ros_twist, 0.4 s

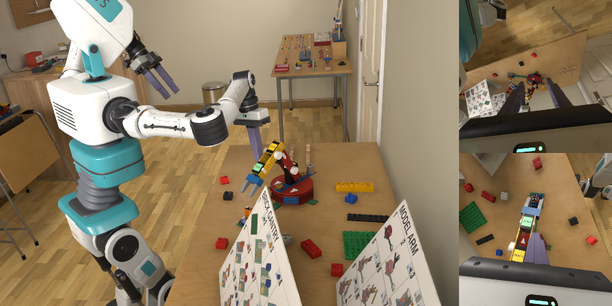R 377 -436 990, 0 -17 -99, -3 99 -17, 0. L 322 -39 1163, 26 -54 -80, 89 46 -1, 60. Base. Camera -475 -1376 1607, 56 72 -42, 75 -65 -10

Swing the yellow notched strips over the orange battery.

right_twist: {linear: {x: -0.006, y: -0.024, z: 0.000}, angular: {x: 0.01, y: -0.01, z: 0.19}}
right_gripper: {position: 0.000}
left_twist: {linear: {x: 0.000, y: 0.000, z: 0.000}, angular: {x: 0.00, y: 0.00, z: 0.00}}
left_gripper: {position: 0.060}
cmd_vel: {linear: {x: 0.000, y: 0.000}, angular: {z: 0.000}}
